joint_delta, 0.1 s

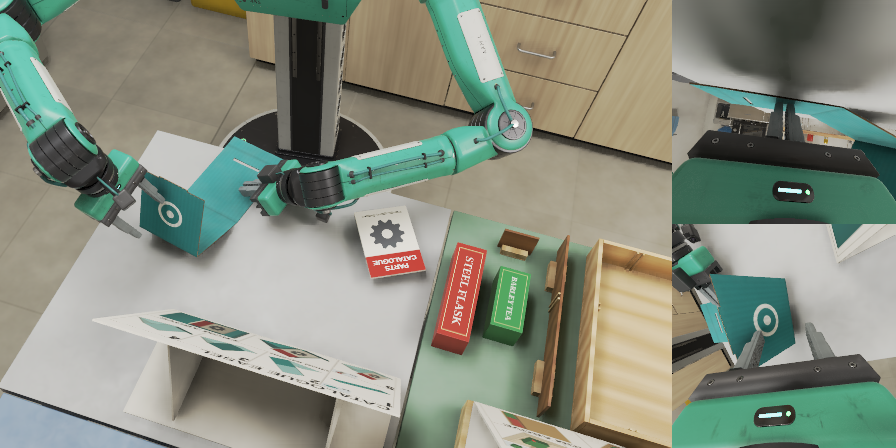R joints 80 34 -78 78 102 -89 -24, 660 -151 131, -17 34 -93, 90 -33 -29, 61. L joints 53 33 -72 99 104 -60 118, 491 -18 17, -28 -75 -60, 94 -35 0, 5. Torso joints 587. Base. Camera 1236 230 1053, -56 -5 -83, -16 99 5

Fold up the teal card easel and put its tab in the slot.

R510527504592487512563525 L488500496488508509485503 B500500500
